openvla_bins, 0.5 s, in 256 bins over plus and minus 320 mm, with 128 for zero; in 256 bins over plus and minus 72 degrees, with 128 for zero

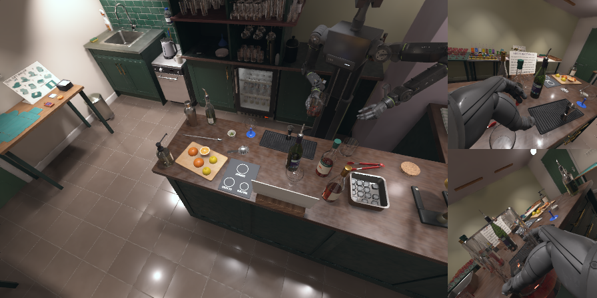R 622 -297 1411, 17 85 -49, -98 17 -4, 81, tips 12 -10 103, 17 89 103, 3 89 106, -11 88 103, -24 85 87. L 748 -193 1145, -63 17 76, 46 -70 54, 36, tips 12 -15 105, 20 -63 105, 5 -64 106, -8 -34 55, -18 -33 50. Base. Camera 1141, -10 -61 -79

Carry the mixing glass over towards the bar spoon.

129 129 127 128 128 128 228 128 128 128 128 128 128 128 128 128 128 128 128 128 128 128 129 130 127 128 128 128 113 128 128 128 128 128 128 128 128 128 128 128 128 128 128 128 132 122 127
